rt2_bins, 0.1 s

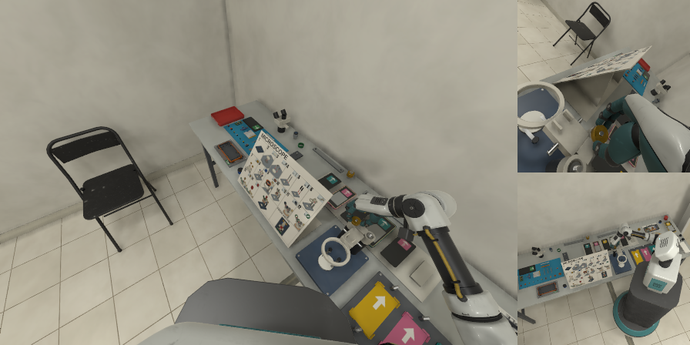R 401 -299 185, 0 1 -100, 58 81 1, 23, tips 14 27 124, 25 64 126, 7 66 126, -10 43 56, -22 42 51. Base. Camera 68 4 783, 65 7 -76, 10 -99 0

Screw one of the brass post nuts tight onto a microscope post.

0 128 128 128 128 128 114 231 128 128 128 128 128 128 128 128 128 128 128 128 128 128 128 128 128 128
